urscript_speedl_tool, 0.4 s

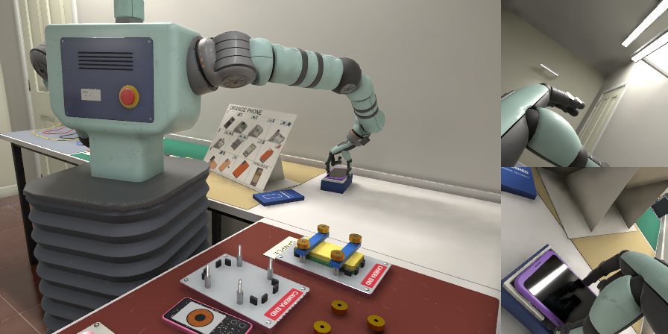R 310 335 1179, 8 100 0, -88 7 46, 36, tips 13 7 105, 13 74 106, 5 38 53. L -451 -98 1413, 8 -11 99, 90 44 -3, 81, tips 13 10 103, 18 -89 104, 3 -89 105. Base. Camera 386, 1 27 96, 100 -2 0

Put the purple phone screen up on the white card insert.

speedl(in_tool([0.002, 0.007, 0.007, -0.09, 0.03, 0.00]), a=5) # right
rq_move(189) # right
set_thumb([0.000, 0.000, 0.000]) # right
set_index([0.000, 0.000, 0.000]) # right
set_middle([0.000, 0.000, 0.000]) # right
speedl(in_tool([0.000, 0.000, 0.000, 0.00, 0.00, 0.00]), a=5) # left
rq_move(0) # left
set_thumb([0.000, 0.000, 0.000]) # left
set_index([0.000, 0.000, 0.000]) # left
set_middle([0.000, 0.000, 0.000]) # left
set_base([0.000, 0.000, 0.000])
